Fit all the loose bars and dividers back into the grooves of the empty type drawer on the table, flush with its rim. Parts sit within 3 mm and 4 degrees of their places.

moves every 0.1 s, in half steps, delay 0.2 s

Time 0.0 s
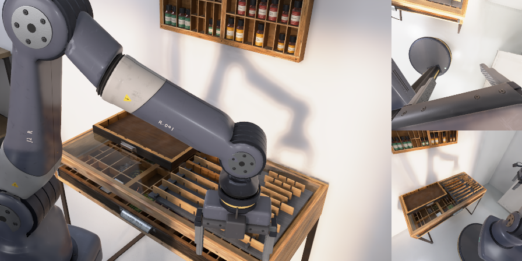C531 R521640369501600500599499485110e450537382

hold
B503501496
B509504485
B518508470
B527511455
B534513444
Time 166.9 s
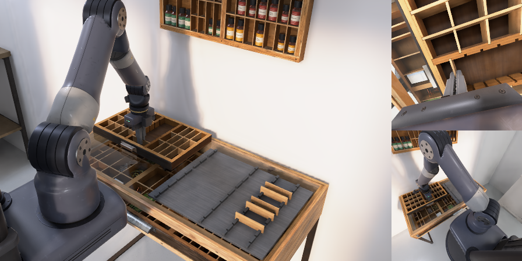C531 R455693546500600501560499580003e443566498

R501500498
hold
hold
R501496498
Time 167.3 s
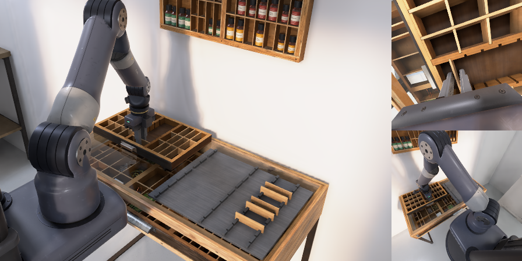C531 R455694546500600501560500580017e443567498

R501482498
R501460498
R504452493
R510460485
R523474471
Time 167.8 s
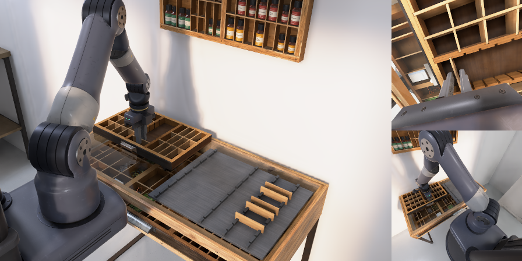C531 R455689546500600501560499580017e443564496

R538488456
R552496441
R563498424
R571498417
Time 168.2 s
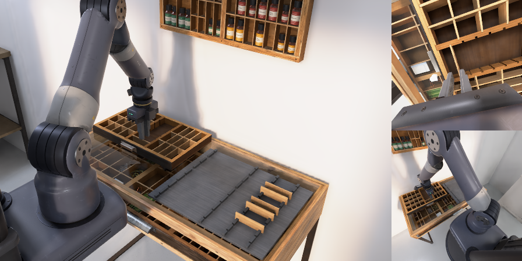C531 R460684541500600501560499580017e445558490

R571498417
R572498415
R572500415
R572500415
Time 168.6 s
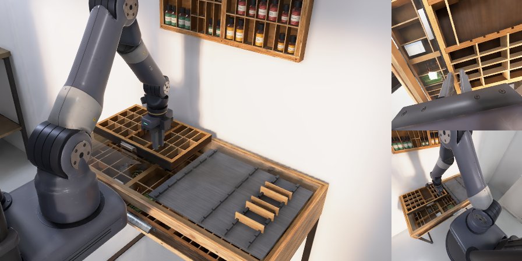C531 R475683524500600501560499580017e454554482

R570498414
R571498417
R571498417
R571500417
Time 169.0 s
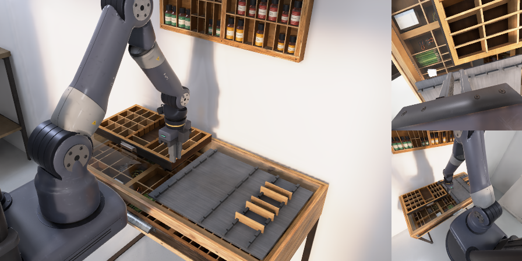C531 R490683505500600501560499580017e463552472

R571500417
R571500417
R571498417
R571498417
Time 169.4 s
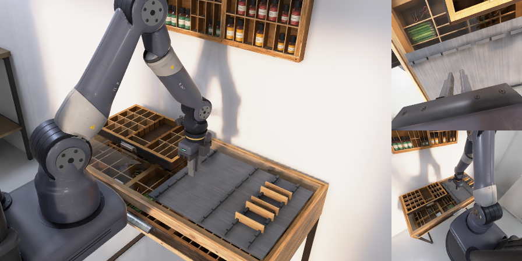C531 R506683487500600501560499580017e472552462

R571500417
R571500417
R572500418
R565500423
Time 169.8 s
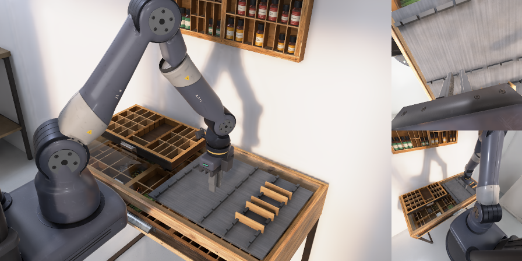C531 R522683468500600501560499580017e481553451

R556502432
R547502445
R537504458
R525504468
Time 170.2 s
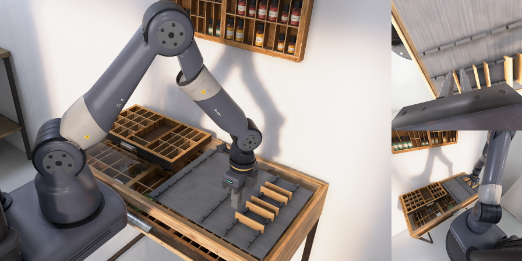C531 R537684451500600501560499580017e488557441

R515504479498500499500
R509502491
R502500496
hold
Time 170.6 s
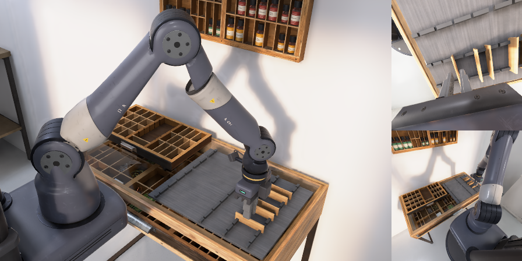C531 R543685444500600500560500580017e491560437

hold
hold
hold
R499510502
R497528501
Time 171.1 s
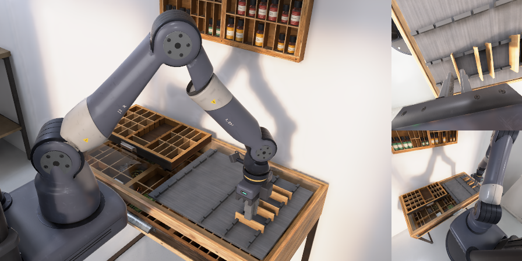C531 R544685443500600500560500580017e492560437

R498536499
R498528499
R498516499501502498483
R500508500
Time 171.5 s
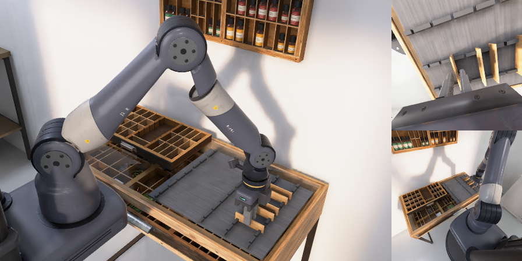C531 R543691443500600500560500580017e494563437

R498502499500500500500
R498500499
hold
hold
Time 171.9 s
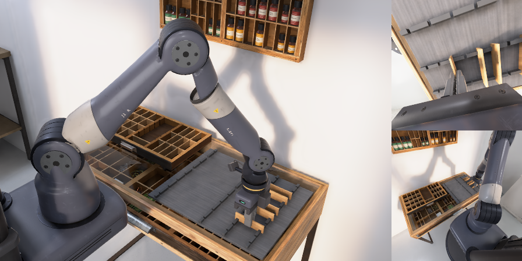C531 R543692443501600500561499580003e496564437

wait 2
R500490500
R500470500
R496456504
R487454513
R477466529
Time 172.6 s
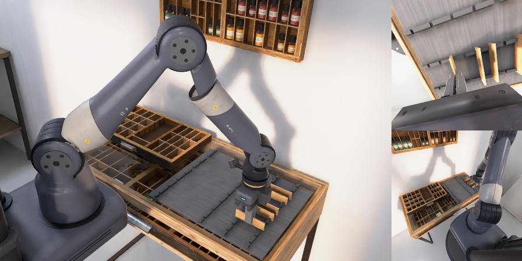C531 R543688443501600500561499580003e494563437

R466484546
R451496563
R439498577
R433500585
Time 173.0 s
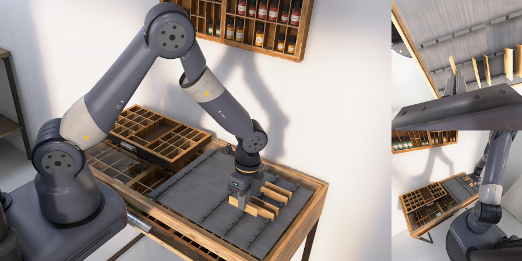C531 R537683451501600500561499580003e488557440

R432498587
R431498589
R432498587
R433500585
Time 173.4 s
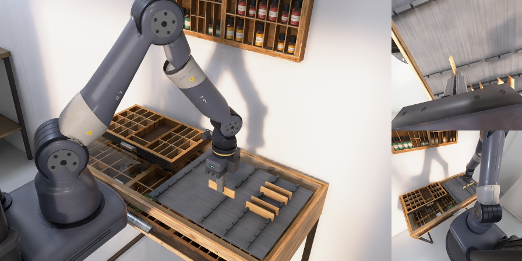C531 R523683470501600500561499580003e481554451

R433500585
R432500587
R432500587
R433500585
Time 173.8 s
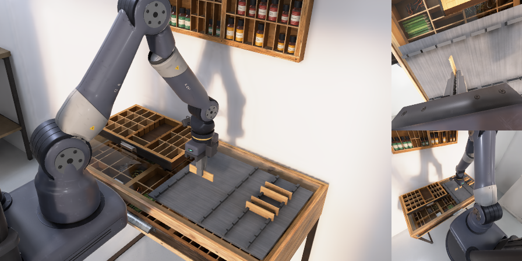C531 R508683489501600500561499580003e473552462

R432498587
R434498588
R435500586
R433500585
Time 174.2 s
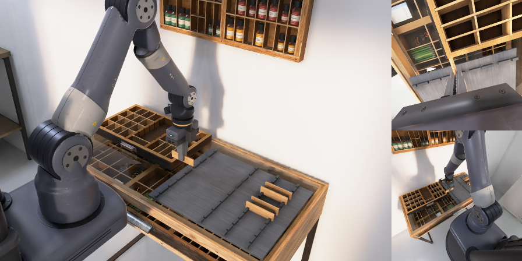C531 R493683509501600500561499580003e464553473

R432500587
R433500585
R434498588
R437500580
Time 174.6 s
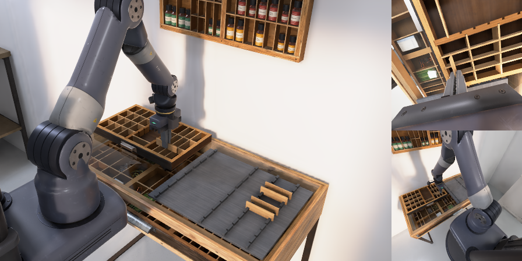C531 R478683528501600500561500580003e456556483

R445504569
R456506556
R464506545
R476506530
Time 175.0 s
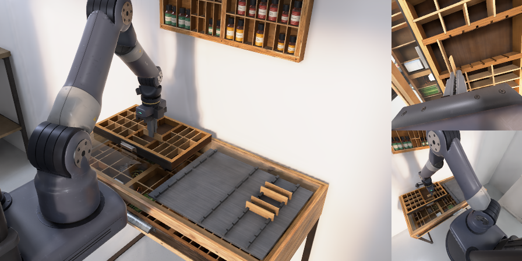C531 R465684546501600500560500580003e448561492

R484506519
R493502510
R496500503
hold
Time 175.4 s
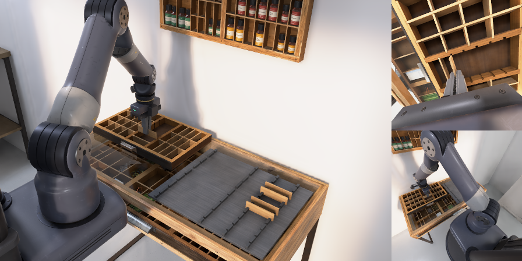C531 R460685552500600500560500580003e445565496

hold
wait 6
R501500498
R501502498
R499508497
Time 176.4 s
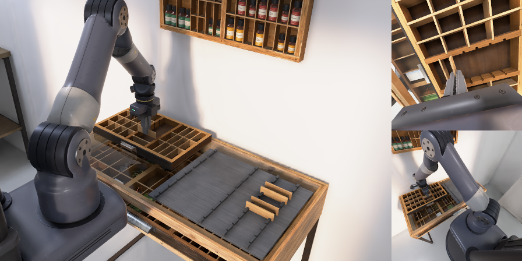C531 R459685552500600500560500580003e444565497

R499514497
hold
hold
hold
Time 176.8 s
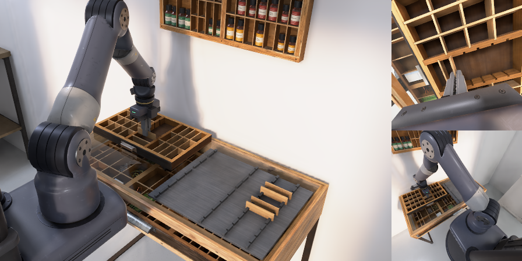C531 R459688552500600500560500580003e445566498

R501506498
R501516498
R501522498
R501522498
R501520498
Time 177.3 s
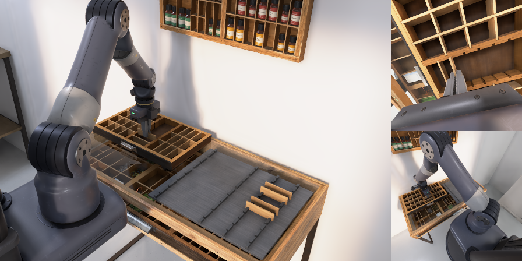C531 R459689552500600500560500580003e445567498

R499518497
hold
hold
R501508498500500500514
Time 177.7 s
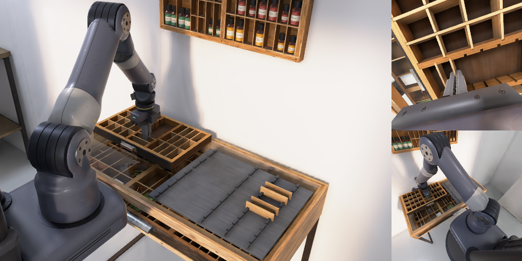C531 R459693552500600500560499580003e445569500

hold
R501504498
hold
R499494497
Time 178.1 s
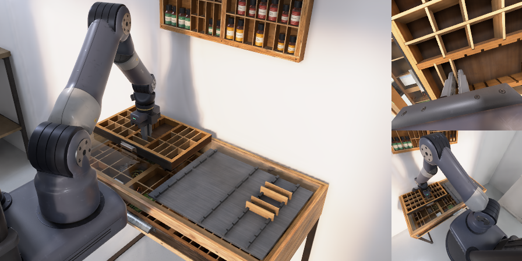C531 R459694552500600500560500580014e445570500

R499494497
R501482498
R501460498
R505452494
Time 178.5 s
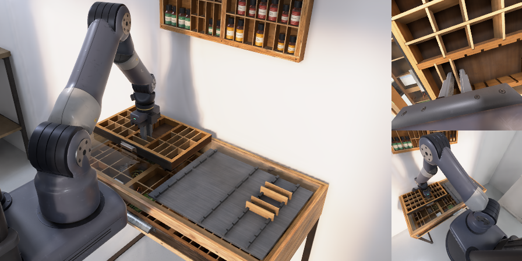C531 R459693552500600500560499580017e445570500

R512456486
R523472471
R538488459
R554496442
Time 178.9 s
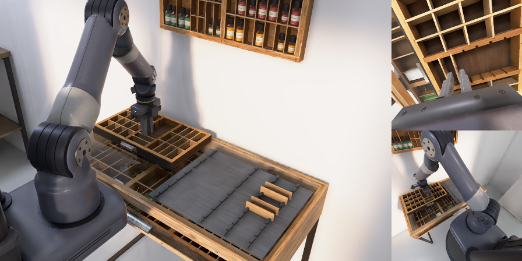C531 R461685551501600501561499580017e445564496

R567498428
R575498421
R574498419
R574498419
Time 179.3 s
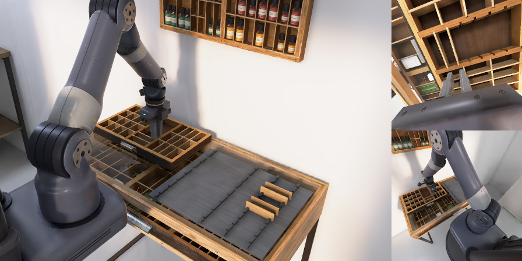C531 R472683539500600501560499580017e451560489

R575498421
R573498420
R574500419
R573500420
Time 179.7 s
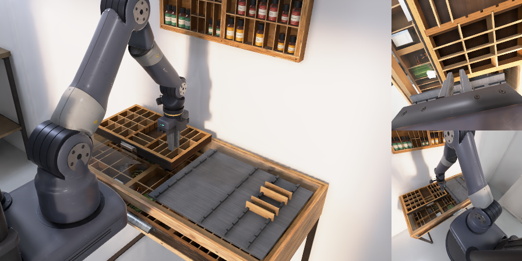C531 R488683522500600501560499580017e461556480

R572498422
R572498422
R575498421
R576500420
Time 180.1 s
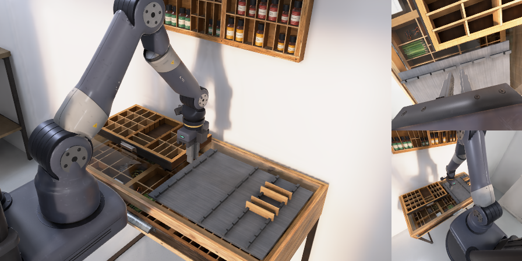C531 R505683504500600501560499580017e470555471

R573500420
R572498422
R575498421
R575500421
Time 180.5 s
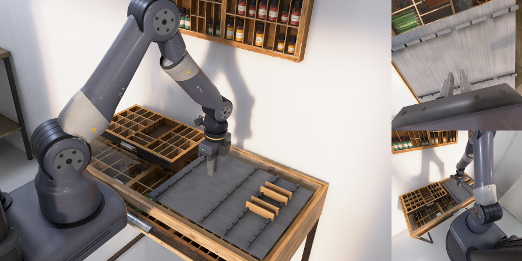C531 R521683487500600501560499580017e479556461

R575500421
R569500425
R561502437
R548504448
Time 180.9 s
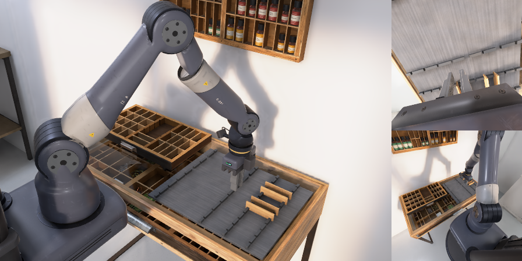C531 R538683470501600501560499580017e488559451

R538504459
R526504470
R516502481
R510500489
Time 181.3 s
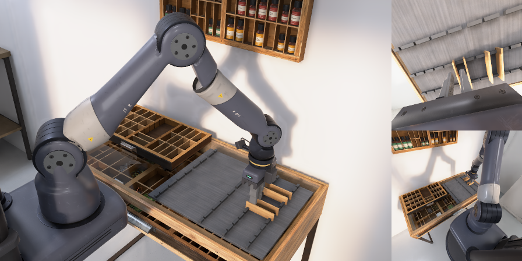C531 R550684458501600501560499580017e494564444

hold
R498500499
hold
hold
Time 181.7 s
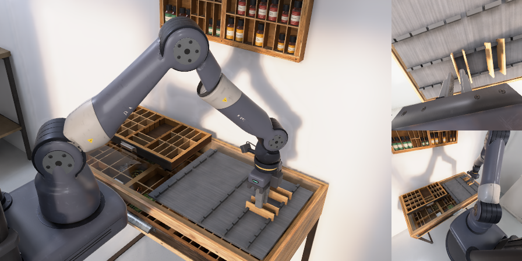C531 R552685455501600500560499580017e495565443

hold
R500510500
R499530502
R497538501
R497528501
R498516499500500500483
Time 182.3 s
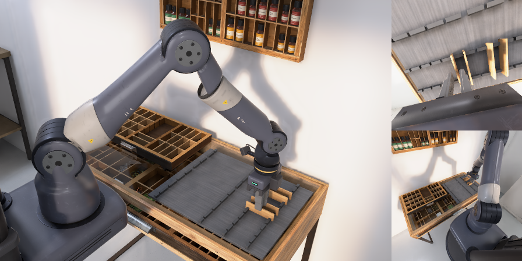C531 R552688455501600500560499580017e497567443

R498506499
R498502499
hold
hold
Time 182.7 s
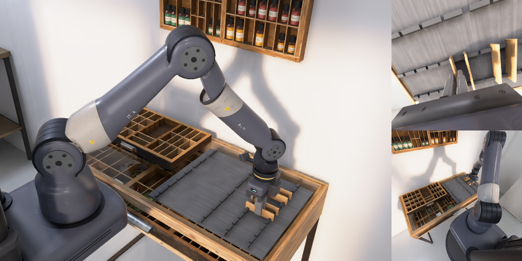C531 R552692455501600500560499580004e499569444

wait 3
R500490500
R500472500
R496456504
R487454513
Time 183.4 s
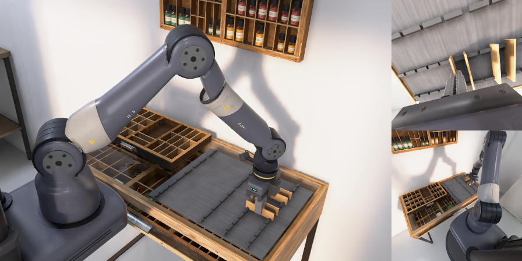C531 R552691455501600500560499580003e498569444

R476466526
R462484539
R448494559
R436500573
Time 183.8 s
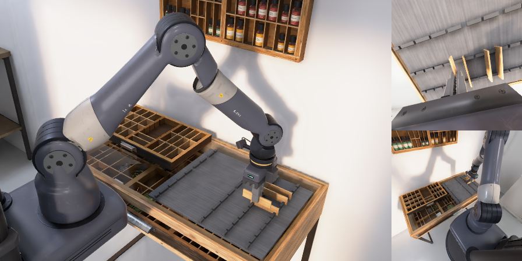C531 R549683459501600500560499580003e493563445

R431500580
R428500582
R428498580
R426498581
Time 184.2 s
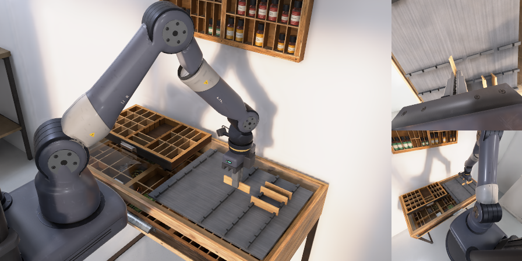C531 R535683476501600500560500580003e486559454

R428498582
R430498581
R428500580
R428500582
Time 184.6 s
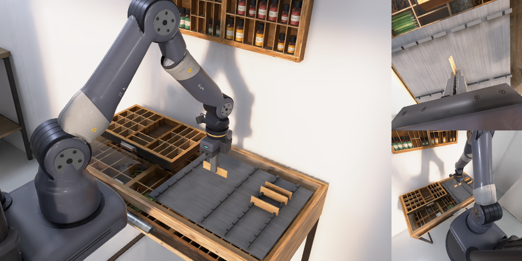C531 R519683494501600500561499580003e478557464

R428500582
R430498581
R430498581
R428500582
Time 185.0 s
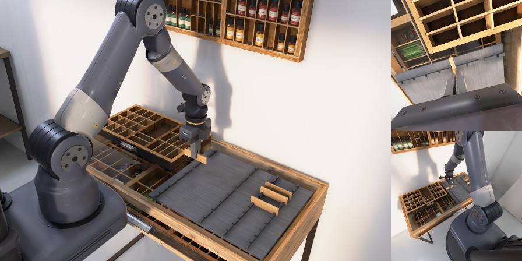C531 R503683513501600500561500580003e470557474

R428500580
R428500580
R431498580
R430498581
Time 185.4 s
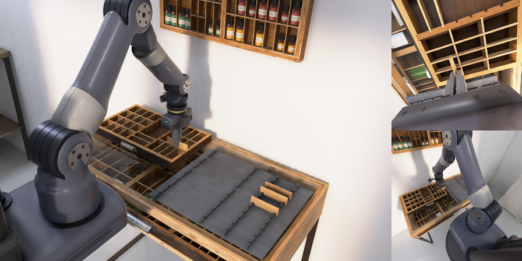C531 R487683531501600500560500580003e461559484

R433500576
R442502567
R453504555
R463506542
